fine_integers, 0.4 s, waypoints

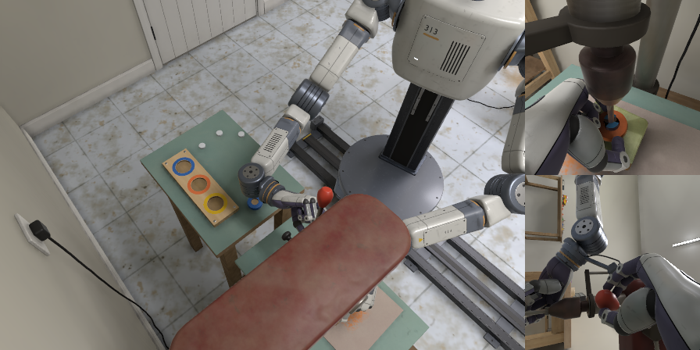R 708 -18 875, 56 79 -24, -62 60 51, 22, tips 15 29 124, 25 66 126, 7 65 125, -10 43 56, -22 41 51. L 769 77 722, 30 -48 -82, -85 -52 -1, 25, tips 18 -19 107, 17 -74 108, 6 -45 63, -11 -43 56, -22 -42 51. Base. Camera 1076 112 1734, -43 -33 -84, -58 81 -3
70850,-1793,87478,-3815,19121,10430,2186,1523,2873,12400,2454,6641,12571,712,6476,12528,-987,4253,5604,-2203,4141,5084,76872,7725,72168,23981,-13530,7524,2509,1777,-1940,10688,1674,-7432,10789,616,-4465,6300,-1053,-4266,5598,-2211,-4189,5126,0,0,0

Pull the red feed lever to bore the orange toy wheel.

69979,-1572,88222,-3216,19852,11017,768,1799,4779,11798,2179,5121,12148,629,5302,12087,-996,4269,5590,-2098,4069,5228,76986,7635,72034,24075,-13420,7532,1024,1807,-3237,10322,1847,-6114,10274,615,-4369,6424,-1074,-4291,5567,-2171,-4185,5124,1,2,0
